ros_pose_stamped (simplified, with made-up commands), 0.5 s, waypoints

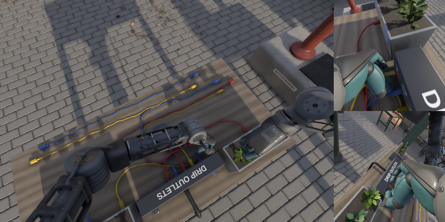R 263 -300 253, 1 0 -100, -43 91 -1, 15, tips 17 26 106, 17 68 108, 6 43 74, -10 40 66. L 302 -202 29, -45 17 -87, -35 87 35, 1, tips 15 -36 105, 18 -58 108, 7 -45 63, -10 -44 55. Base. Camera 219 -11 793, 39 -8 -92, -19 -98 0
right_pose: {position: {x: 0.2633, y: -0.3001, z: 0.2535}, orientation: {x: -0.218, y: 0.976, z: -0.003, w: 0.004}}
right_gripper: {position: 0.0145}
right_thumb: {thumb_x: 0.0166, thumb_y: 0.0260, thumb_z: 0.1062}
right_index: {index_x: 0.0172, index_y: 0.0676, index_z: 0.1075}
right_middle: {middle_x: 0.0061, middle_y: 0.0435, middle_z: 0.0740}
right_ring: {ring_x: -0.0098, ring_y: 0.0401, ring_z: 0.0656}
left_pose: {position: {x: 0.3019, y: -0.2015, z: 0.0286}, orientation: {x: 0.217, y: -0.944, z: -0.137, w: 0.209}}
left_gripper: {position: 0.0014}
left_thumb: {thumb_x: 0.0154, thumb_y: -0.0356, thumb_z: 0.1049}
left_index: {index_x: 0.0183, index_y: -0.0585, index_z: 0.1075}
left_middle: {middle_x: 0.0066, middle_y: -0.0454, middle_z: 0.0627}
left_ring: {ring_x: -0.0099, ring_y: -0.0437, ring_z: 0.0553}
base: {forward: 0.0000, left: 0.0000, turn_left: 0.000}

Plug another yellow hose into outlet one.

right_pose: {position: {x: 0.2598, y: -0.3005, z: 0.2532}, orientation: {x: -0.214, y: 0.977, z: -0.003, w: -0.003}}
right_gripper: {position: 0.0148}
right_thumb: {thumb_x: 0.0160, thumb_y: 0.0260, thumb_z: 0.1066}
right_index: {index_x: 0.0179, index_y: 0.0676, index_z: 0.1077}
right_middle: {middle_x: 0.0061, middle_y: 0.0435, middle_z: 0.0738}
right_ring: {ring_x: -0.0099, ring_y: 0.0401, ring_z: 0.0657}
left_pose: {position: {x: 0.2765, y: -0.2067, z: 0.0268}, orientation: {x: 0.236, y: -0.939, z: -0.132, w: 0.212}}
left_gripper: {position: 0.0000}
left_thumb: {thumb_x: 0.0214, thumb_y: -0.0596, thumb_z: 0.0889}
left_index: {index_x: 0.0244, index_y: -0.0341, index_z: 0.0902}
left_middle: {middle_x: 0.0066, middle_y: -0.0454, middle_z: 0.0628}
left_ring: {ring_x: -0.0099, ring_y: -0.0428, ring_z: 0.0552}
base: {forward: -0.0001, left: 0.0000, turn_left: 0.000}
